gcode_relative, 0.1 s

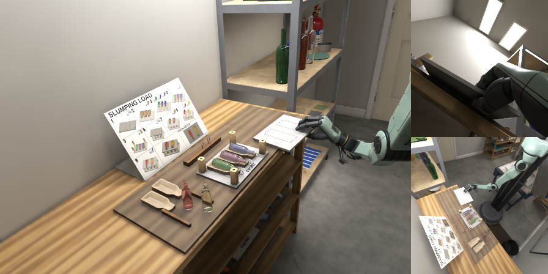R 474 -385 34, 98 3 -18, 18 8 98, 4, tips 20 39 149, 31 63 149, 8 62 147, -14 54 72. Base. Camera 219 786 697, 47 -73 -50, -86 -49 -10

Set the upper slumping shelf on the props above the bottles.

G91 G1 X0.3 Y0.1 Z4.9 A0.0 B0.0 C0.0 S0.0
